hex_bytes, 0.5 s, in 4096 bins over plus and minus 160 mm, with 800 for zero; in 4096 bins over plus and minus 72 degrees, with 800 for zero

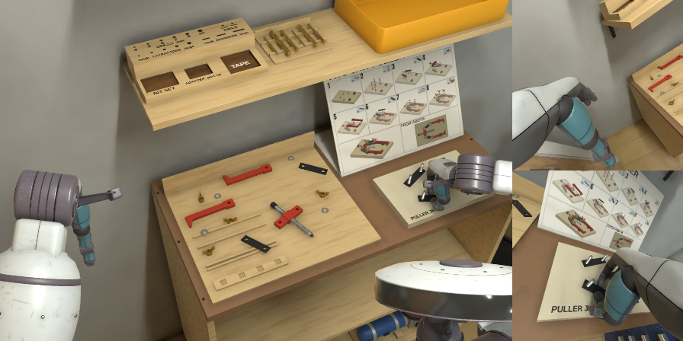R 449 1173 1017, -2 100 2, 2 -2 100, 6, tips 24 38 133, 27 74 135, 9 56 79. L -358 878 694, 0 100 0, 40 0 -92, 119, tips 22 14 152, 30 -130 154, 6 -130 154. Base. Camera 1195, -1 72 69, 100 2 0

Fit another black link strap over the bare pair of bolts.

7FE805811800800800F0B7EC75B8437E688A843800800800800800800800800800000800800800800800800800800800800800800
